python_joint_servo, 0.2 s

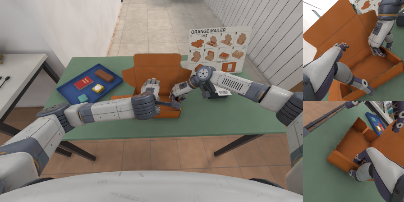R joints 64 44 -82 87 102 -57 -59, 527 -148 828, 0 -3 -100, -1 100 -3, 4, tips 15 38 124, 21 56 125, 5 57 124, -12 57 121, -28 56 109. L joints 51 22 -76 123 7 -94 78, 476 -17 922, 24 -9 -97, -97 9 -25, 96, tips 37 23 114, 22 -133 105, 4 -132 108, -13 -131 104, -30 -123 86. Torso joints 702. Base. Head 0 55. Camera 121 0 1403, 58 0 -81, 0 -100 0
right.servo_j([1.125, 0.772, -1.439, 1.524, 1.781, -0.992, -1.022])
right.gripper.move(0.004)
right.move_thumb(0.015, 0.038, 0.124)
right.move_index(0.021, 0.056, 0.125)
right.move_middle(0.005, 0.057, 0.124)
right.move_ring(-0.012, 0.057, 0.121)
right.move_little(-0.028, 0.056, 0.109)
left.servo_j([0.897, 0.387, -1.335, 2.148, 0.124, -1.647, 1.357])
left.gripper.move(0.096)
left.move_thumb(0.037, 0.023, 0.114)
left.move_index(0.022, -0.133, 0.105)
left.move_middle(0.004, -0.132, 0.108)
left.move_ring(-0.013, -0.131, 0.104)
left.move_little(-0.030, -0.123, 0.086)
torso.move(0.702)
base.move(0.000, 0.000, 0.000)
head.move(0.003, 0.953)

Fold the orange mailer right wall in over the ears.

right.servo_j([1.120, 0.769, -1.441, 1.516, 1.781, -0.988, -1.027])
right.gripper.move(0.000)
right.move_thumb(0.017, 0.060, 0.114)
right.move_index(0.020, 0.045, 0.121)
right.move_middle(0.005, 0.052, 0.122)
right.move_ring(-0.012, 0.054, 0.120)
right.move_little(-0.027, 0.054, 0.108)
left.servo_j([0.898, 0.387, -1.334, 2.146, 0.126, -1.645, 1.356])
left.gripper.move(0.069)
left.move_thumb(0.081, -0.071, 0.089)
left.move_index(0.026, -0.142, 0.099)
left.move_middle(0.004, -0.150, 0.104)
left.move_ring(-0.016, -0.140, 0.101)
left.move_little(-0.037, -0.124, 0.085)
